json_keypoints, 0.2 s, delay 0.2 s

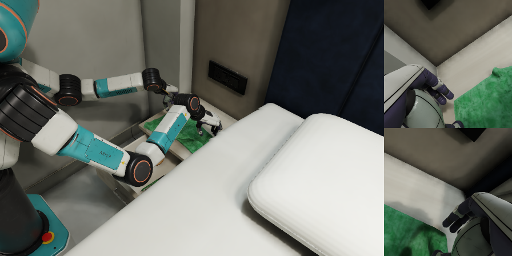R 743 -240 178, 0 0 -100, 91 -41 0, 39, tips 15 20 122, 21 73 123, 4 73 123, -13 74 120, -28 76 107. L 749 -10 182, 0 0 -100, -98 -17 0, 37, tips 15 -21 122, 21 -73 123, 4 -73 123, -13 -74 120, -27 -75 107. Camera 28 -778 1035, 55 48 -69, 69 -73 4
{"right": {"points": [742.9, -239.6, 298.1, 716.5, -227.5, 178.0, 769.8, -251.6, 178.1], "thumb": [15.0, 19.6, 122.1], "index": [21.0, 73.1, 123.1], "middle": [3.9, 73.1, 122.9], "ring": [-12.5, 73.5, 119.6], "little": [-28.0, 75.7, 107.1]}, "left": {"points": [749.1, -10.5, 302.0, 721.0, -15.3, 182.0, 777.1, -5.4, 182.0], "thumb": [15.3, -21.1, 122.0], "index": [21.2, -72.7, 123.1], "middle": [3.9, -73.3, 123.0], "ring": [-12.7, -73.7, 119.9], "little": [-27.2, -75.1, 107.2]}}

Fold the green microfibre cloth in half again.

{"right": {"points": [743.2, -245.7, 264.8, 718.3, -234.8, 144.6, 770.4, -255.8, 145.0], "thumb": [15.0, 21.6, 122.1], "index": [21.0, 73.6, 123.1], "middle": [3.9, 73.8, 122.9], "ring": [-12.6, 73.2, 119.6], "little": [-28.0, 76.6, 107.0]}, "left": {"points": [765.9, -17.3, 265.9, 739.2, -22.1, 145.7, 794.2, -12.3, 146.1], "thumb": [15.3, -22.1, 122.0], "middle": [3.9, -71.9, 123.0], "ring": [-12.7, -73.6, 119.9], "little": [-27.2, -73.1, 107.2]}}
